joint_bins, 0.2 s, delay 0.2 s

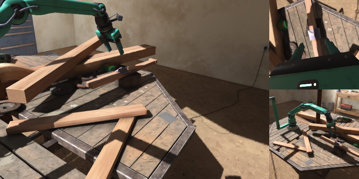R joints 4 51 45 54 0, 731 -55 217, 50 -4 -87, -8 -100 0, 71. Camera -50 -668 469, 77 48 -42, 55 -83 5

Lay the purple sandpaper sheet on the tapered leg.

done
